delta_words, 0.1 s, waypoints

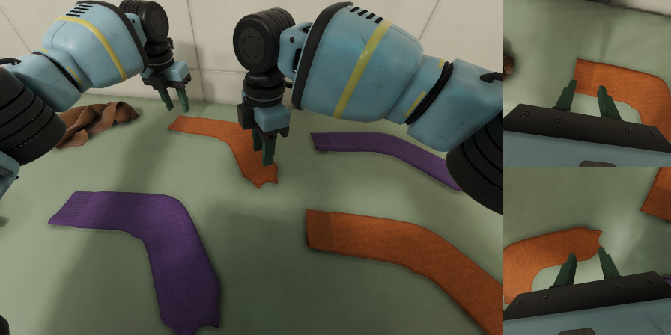R 23 287 332, 2 100 0, 35 -1 -94, 40. L -212 293 541, 4 99 14, 97 -1 -23, 40. Base. Head 10 45. Camera 1156, 0 71 71, 100 0 0

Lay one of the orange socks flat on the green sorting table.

R right 1 down 21 cw 1 L down 22 away 6 tipaway 2 cw 1 B500500500 E503499
